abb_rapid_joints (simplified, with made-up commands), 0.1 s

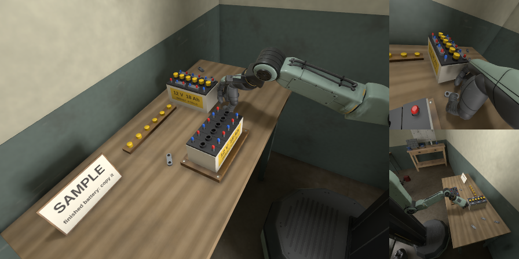R joints -5 -7 113 -19 -71 57, 552 4 30, 21 21 -95, 70 -71 0, 13, tips 22 34 129, 24 79 130, 8 52 89, -13 48 80. Torso joints 678. Base. Camera 279 571 539, 42 -58 -70, -85 -52 -9
MoveAbsJ [-5.2,-7.0,113.5,-19.1,-71.1,56.7], v10, fine, tool0;
g_MoveTo 12.8;
Set_thumb [22.1,34.0,128.9];
Set_index [23.6,79.2,130.4];
Set_middle [7.8,52.5,89.4];
Set_ring [-13.3,48.1,80.0];
Set_torso [677.8];
Set_base [0.0,0.0,0.0];

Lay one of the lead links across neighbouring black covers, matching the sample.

MoveAbsJ [-5.1,-7.3,112.2,-19.0,-69.4,56.7], v60, fine, tool0;
g_MoveTo 13.1;
Set_thumb [22.3,34.3,128.6];
Set_index [23.6,79.3,130.4];
Set_middle [7.8,52.7,89.6];
Set_ring [-13.3,48.0,79.9];
